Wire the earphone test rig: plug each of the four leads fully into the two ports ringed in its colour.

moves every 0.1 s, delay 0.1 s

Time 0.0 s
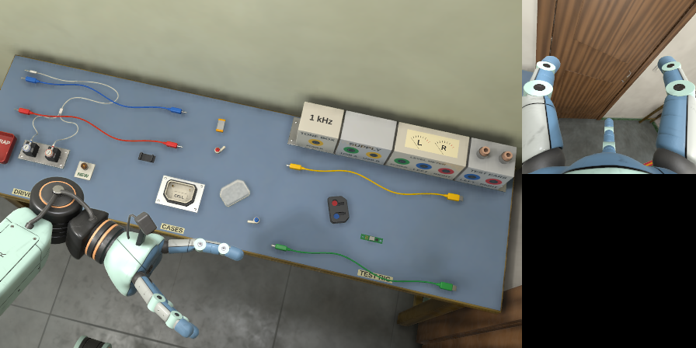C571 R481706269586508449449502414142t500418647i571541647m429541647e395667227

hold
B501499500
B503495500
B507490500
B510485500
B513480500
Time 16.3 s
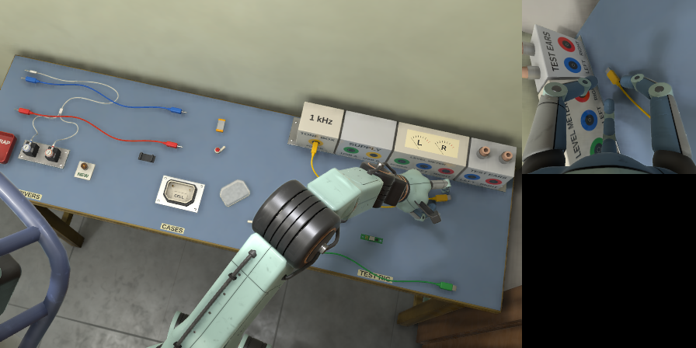C571 R600819344570570514431572486039t500473647i524514647m476514647e514709298

R505505500500499501500t500502500i498499500m502498500
R511509501t500505500i495498500m505497500
R513511502
R512511503500499501500t500505500i495497500m505497500
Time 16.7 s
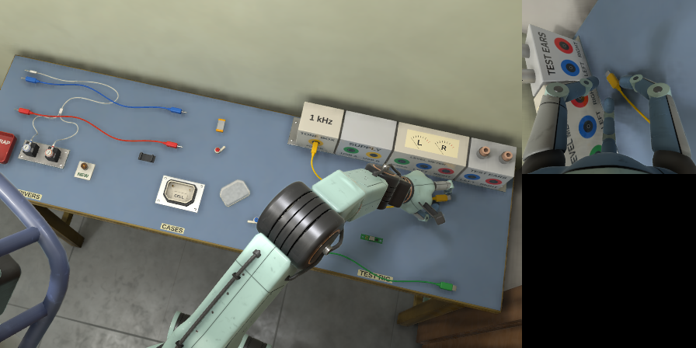C571 R603821344569570515431571486036t500474647i523513647m478513647e515711298

R509510502t500505500i496497500m505497500
R506508501t500505500i496497500m505497500
R503507500t500505500i495497500m505497500
R502505501t500505500i495497500m505497500
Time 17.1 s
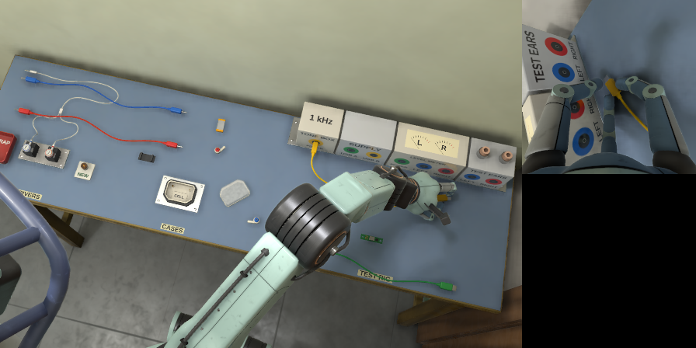C571 R607826345569571515430570485021t500482647i517509647m484509647e519716299

R501503500t500505500i495498500m505497500
R501503500t500505500i500501500m501501500
R501503500t500505500m500502499
Rt500505500m500502499
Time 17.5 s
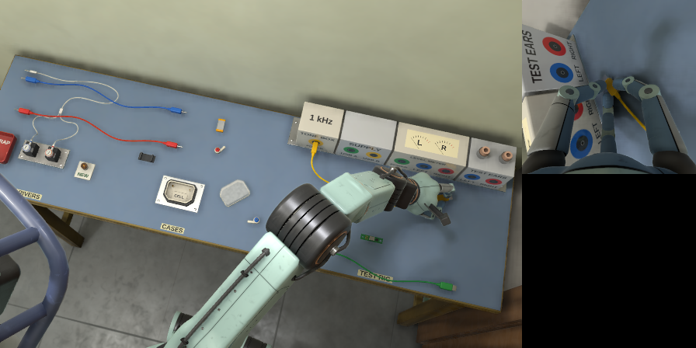C571 R607827345569571515431570485014t500487647i515506647m486506647e519717299

Rt500505500
Rt500505500
Rt500501500i498501500m502501500
Rt500503498i494499498m506498498
Rt500507495i487495494m513495494
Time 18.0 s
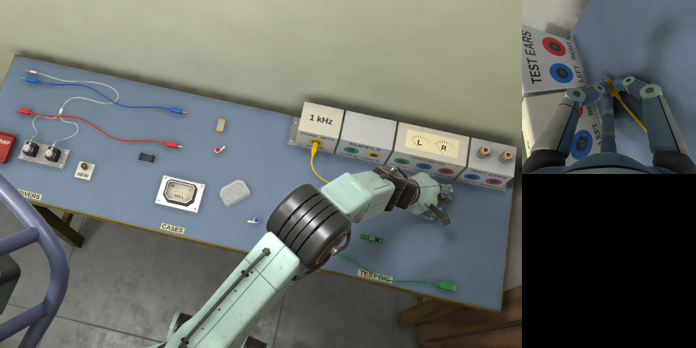C571 R607827345569571515431570485010t500493647i515506646m486506646e519717299

R500500500t500512492i482492490m518492489
R499496500
R496485499499497501500t500507495i482493490m517493490
R493474498499493502500t500506497
